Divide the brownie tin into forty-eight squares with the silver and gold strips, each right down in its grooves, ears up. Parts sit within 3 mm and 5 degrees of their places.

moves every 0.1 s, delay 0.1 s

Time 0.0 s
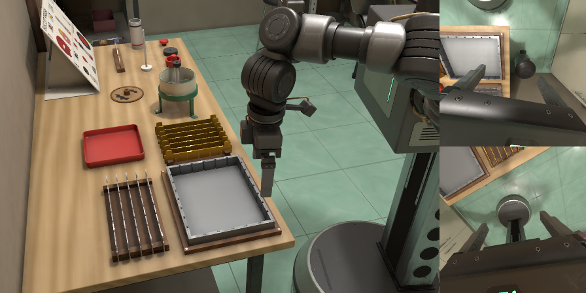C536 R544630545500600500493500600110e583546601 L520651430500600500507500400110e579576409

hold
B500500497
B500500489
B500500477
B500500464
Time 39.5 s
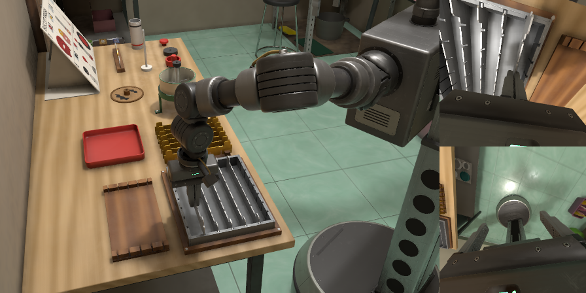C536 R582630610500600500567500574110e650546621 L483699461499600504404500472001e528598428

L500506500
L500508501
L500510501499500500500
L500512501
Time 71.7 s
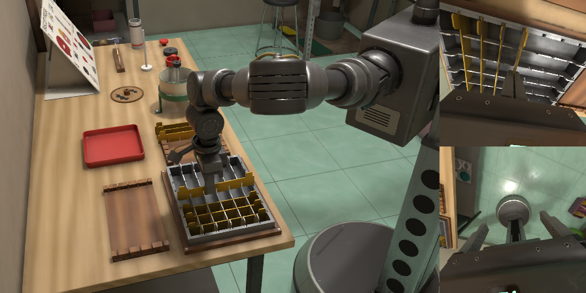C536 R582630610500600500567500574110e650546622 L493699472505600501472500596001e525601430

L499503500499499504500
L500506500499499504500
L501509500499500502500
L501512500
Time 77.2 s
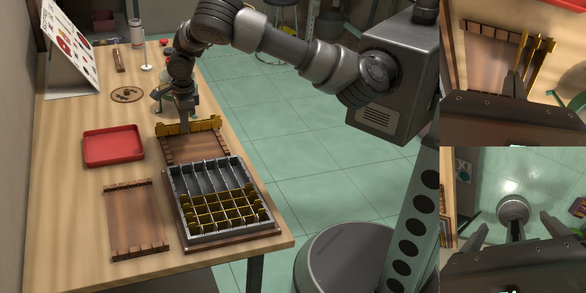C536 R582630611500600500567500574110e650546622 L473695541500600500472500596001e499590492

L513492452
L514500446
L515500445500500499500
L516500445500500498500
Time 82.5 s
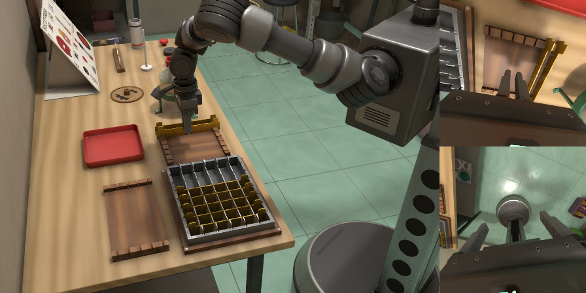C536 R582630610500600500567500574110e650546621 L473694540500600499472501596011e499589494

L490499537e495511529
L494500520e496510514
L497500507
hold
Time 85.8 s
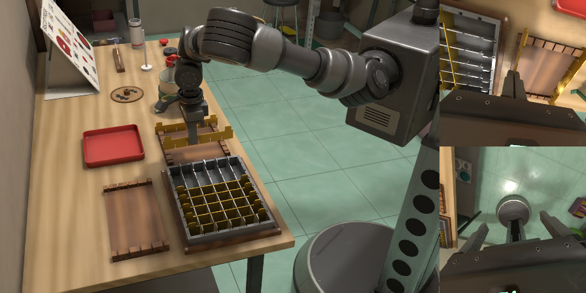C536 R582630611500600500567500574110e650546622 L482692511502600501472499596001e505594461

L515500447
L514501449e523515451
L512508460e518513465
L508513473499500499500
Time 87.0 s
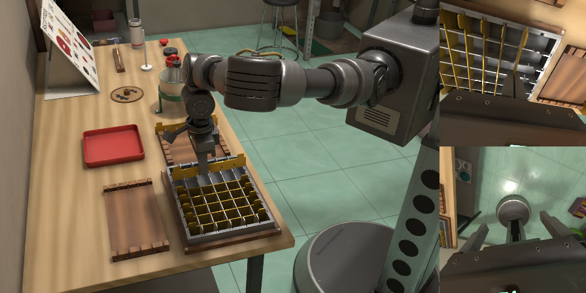C536 R582630610500600500567500574110e650546622 L488696489505600501472500596001e514604439

L500509500
L498504499
L498502499500499502500
L499504500499499504500
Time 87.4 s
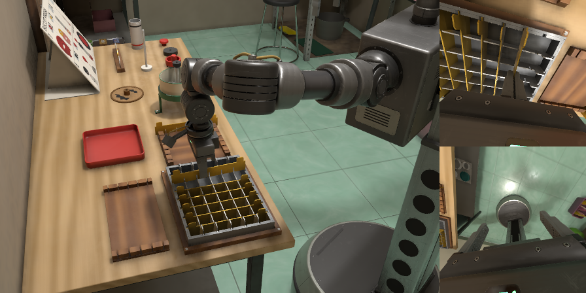C536 R582630611500600500567500574110e650546622 L488699489504600501472500596001e513606439

L500506500499500504500
L501509500
L501512500500500501500
L501513500
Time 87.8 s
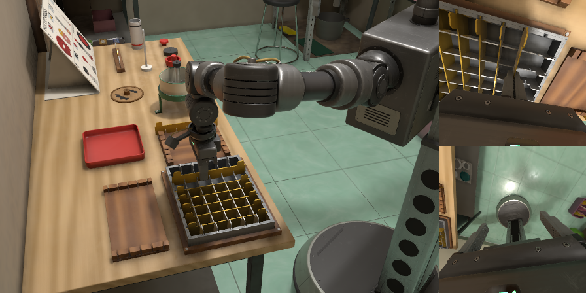C536 R582630610500600500567500574110e650546622 L488702489500600500472500596001e513608439

L501512500
L500511500
L500507499
hold
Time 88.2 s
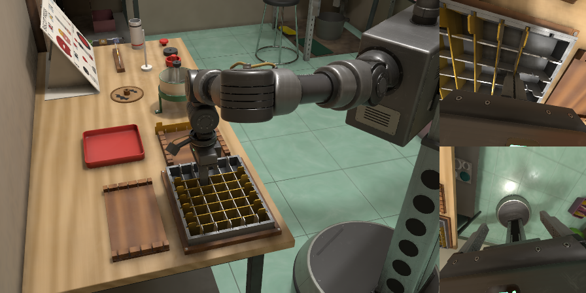C536 R582630611500600500567500574110e650546622 L488707489500600500472500596001e512610439

hold
L501501500500500500510
hold
hold
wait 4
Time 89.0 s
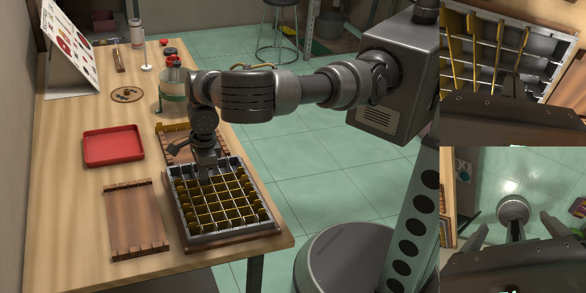C536 R582630610500600500567500574110e650546622 L488707489500600500472500596011e512611439

hold
L500497500
L500485500
L499471503
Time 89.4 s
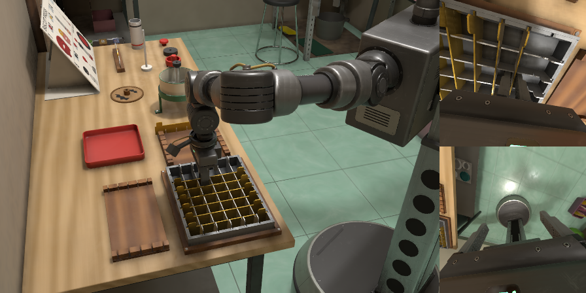C536 R582630610500600500567500574110e650546622 L488705489500600500472500596011e512610439

L495466516
L491471531
L488484544
L485494551
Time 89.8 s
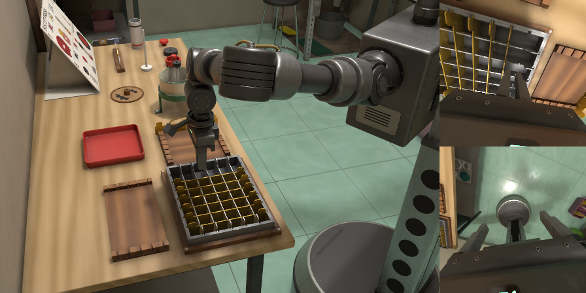C536 R582629610500600500567500574110e650546621 L485694499500600500472500596011e510598449

L485499554
L485500554
L486499555
L485499555
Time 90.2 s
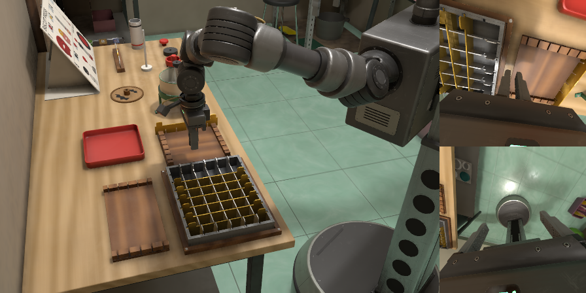C536 R582630610500600500567500574110e650546621 L479694520500600500472500596011e502592472

L484499555
L484499554
L485499553
L486499551
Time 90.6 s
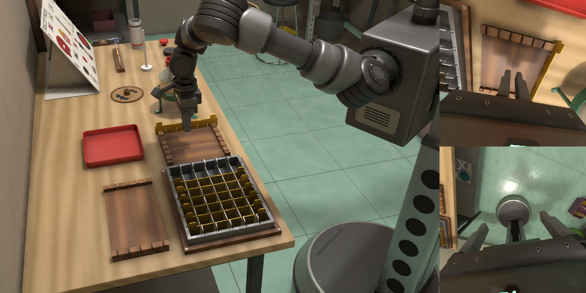C536 R582630611500600500567500574110e650546621 L473694539500600500472500596011e499591489

L488499546
L490499536
L494499520
hold
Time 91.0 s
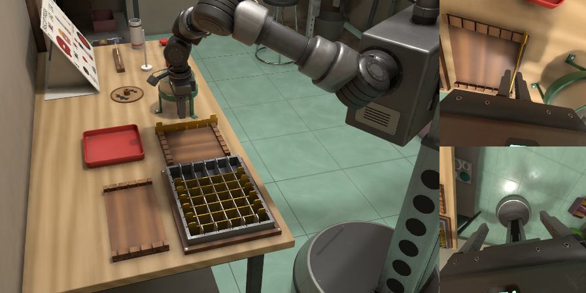C536 R582630611500600500567500574110e650546621 L468693556500600500472500596011e499593509

L500500500
hold
hold
L500509500
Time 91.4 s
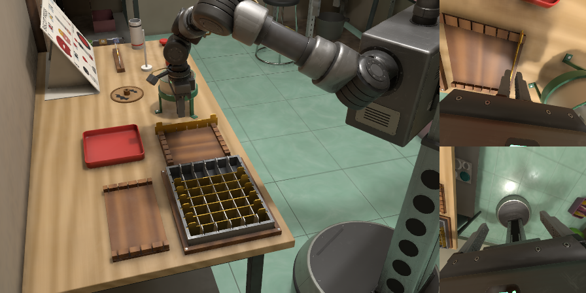C536 R582629610500600500567500574110e650546622 L468693556500600501472499596011e499593509

L500518500
L500525500
L499524500
L500520500
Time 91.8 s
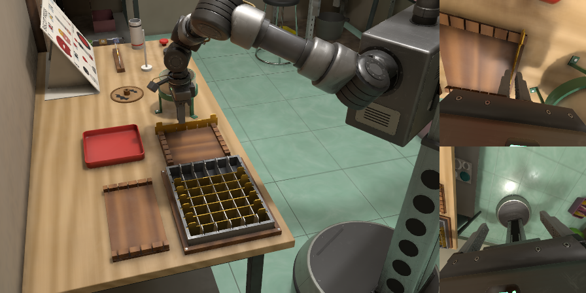C536 R582630610500600500567500574110e650546622 L468702556500600500472500596011e497598510

L500515500
L501508500500500500500
L500504500
hold
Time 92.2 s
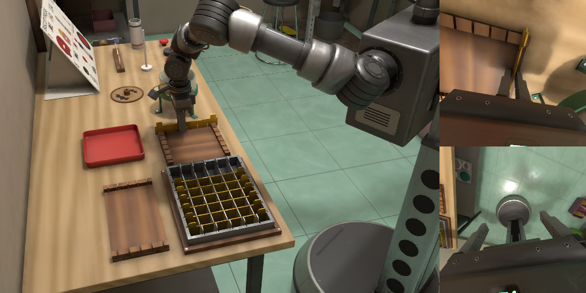C536 R582630610500600500567500574110e650546622 L468706556500600500472500596011e496600511

L500500500500500500489
hold
hold
hold
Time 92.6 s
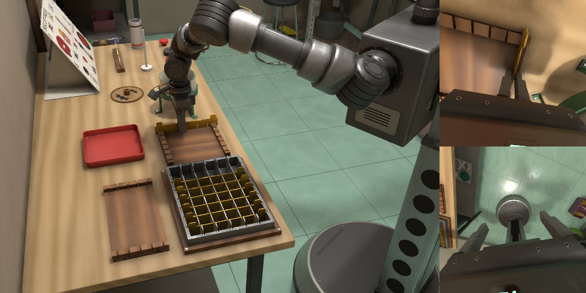C536 R582630610500600500567500574110e650546622 L468706556500600500472500596001e496600511

hold
hold
L500483500
L501467498e506482490
L505461486
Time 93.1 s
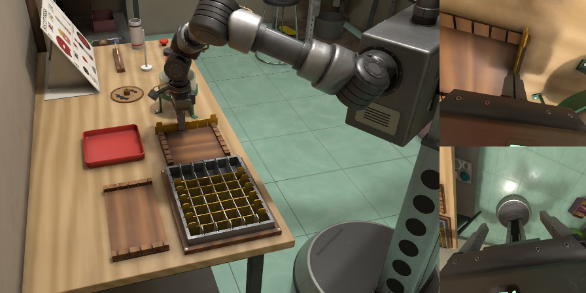C536 R582630611500600500567500574110e650546622 L468704556500600500472500596001e496599511

L509468469500500499500
L512482453
L515493444500500498500
L517500440
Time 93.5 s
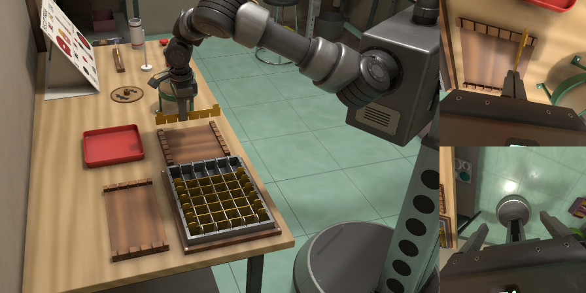C536 R582630611500600500567500574110e650546622 L472692543501600501472500596001e499590492

L517500440
L517500441500500499500
L517500441500500498500
L517500440500500498500
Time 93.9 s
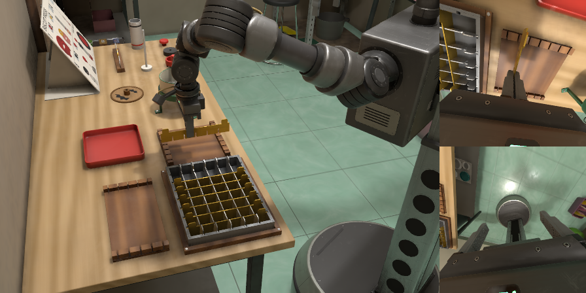C536 R582630611500600500567500574110e650546622 L479692520502600501472499596001e504592468

L516501443500500498500e517520440
L513508455
L509514469
L505512484
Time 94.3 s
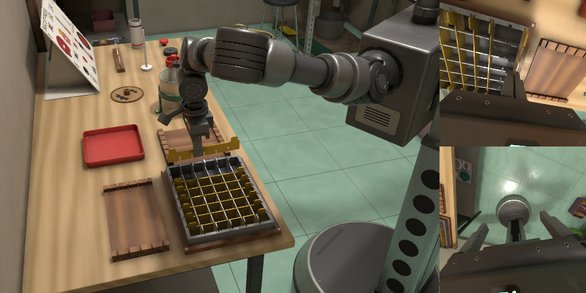C536 R582629610500600500567500574110e650546622 L485694500504600502472499596001e509600448

L501505494
hold
hold
hold
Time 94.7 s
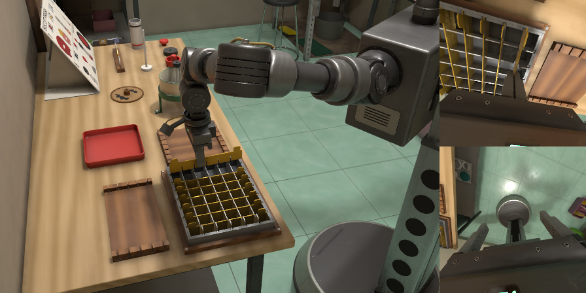C536 R582630611500600500567500574110e650546622 L486696497504600501472500596001e509601447

L500505500
L500510499500500499500
L499509499
L497504499500500500500
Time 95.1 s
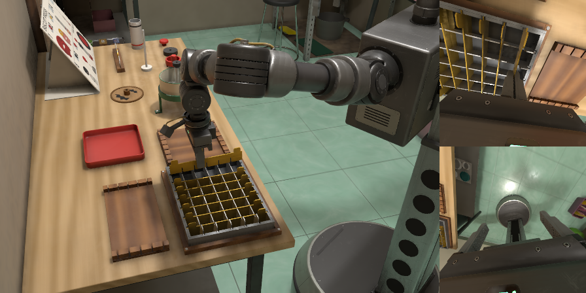C536 R582630610500600500567500574110e650546622 L486698497505600502472500596001e509602447

L498502499499500502500
L499503500499500504500
L500506500499500504500
L501509500
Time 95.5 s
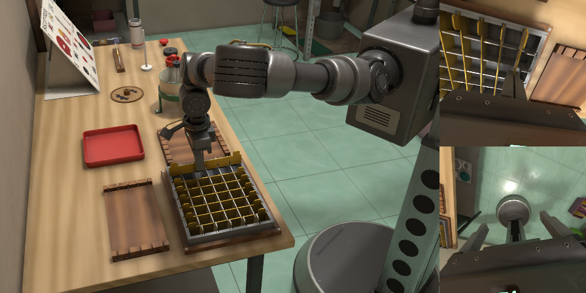C536 R582630611500600500567500574110e650546622 L485699497503600501472500596001e508603448

L501512500500500501500
L501513500
L501513500
L501511500
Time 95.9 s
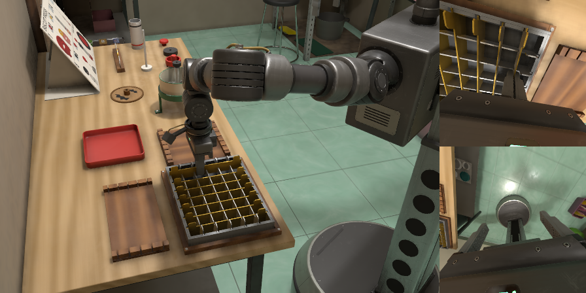C536 R582630610500600500567500574110e650546622 L485704497501600501472500596001e507605448

L501507499
hold
L500501499
hold
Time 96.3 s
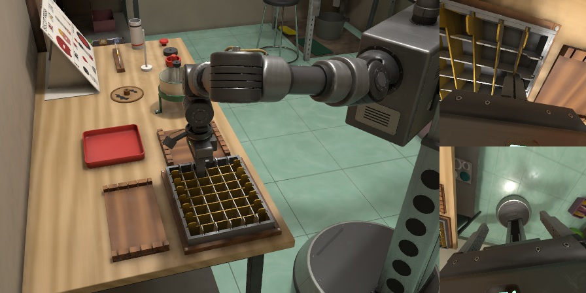C536 R582630611500600500567500574110e650546622 L486707497501600501472500596001e507606448

hold
L500501499499500500510
hold
hold
hold
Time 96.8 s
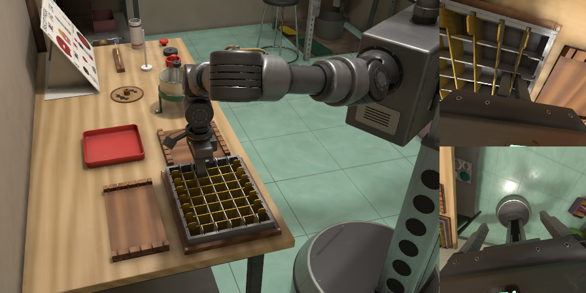C536 R582630610500600500567500574110e650546622 L486707497501600500472500596011e506606449

L500491501
L500477501
L499463504
L498455509
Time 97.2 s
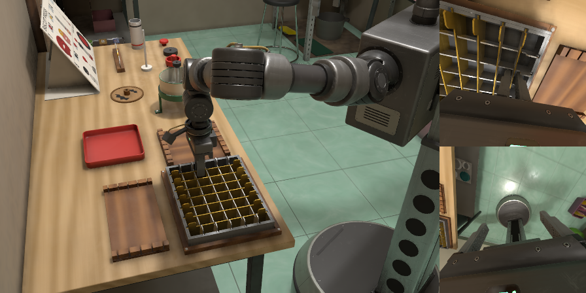C536 R582630610500600500567500574110e650546622 L485700497501600500472500596011e508602448

L495454519
L491460531500500500500
L489467540
L488469543
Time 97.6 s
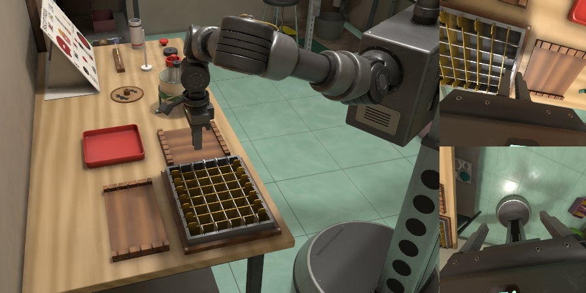C536 R582630610500600500567500574110e650546622 L482683508500600500472500596011e509589458

L489471541
L491476533
L494484523
L497493510
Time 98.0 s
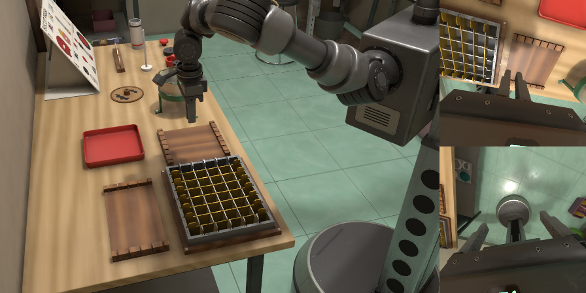C536 R582630611500600500567500574110e650546622 L478674521500600500472500596011e509581471

L499498503
hold
hold
hold
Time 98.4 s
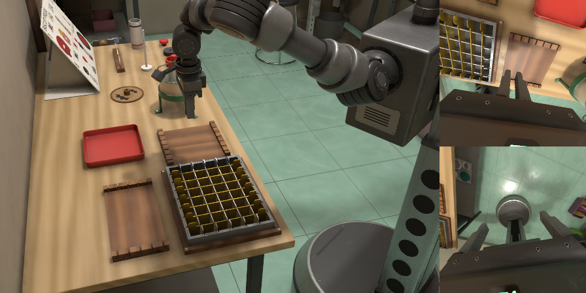C536 R582629610500600500567500574110e650546622 L478673522500600500472500596011e509581472

hold
hold
hold
hold
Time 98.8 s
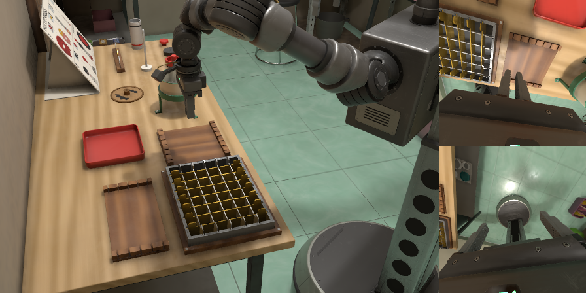C536 R582630610500600500567500574110e650546622 L478673522500600500472500596011e509581472

hold
hold
hold
hold
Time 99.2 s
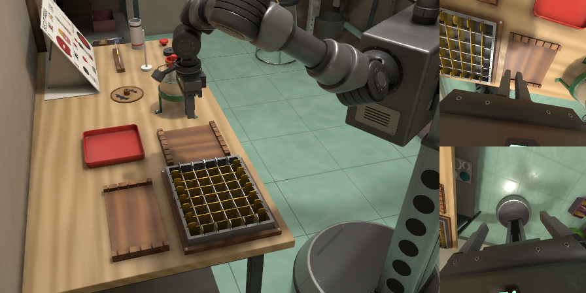C536 R582630610500600500567500574110e650546622 L478673522500600500472500596011e509581472

done
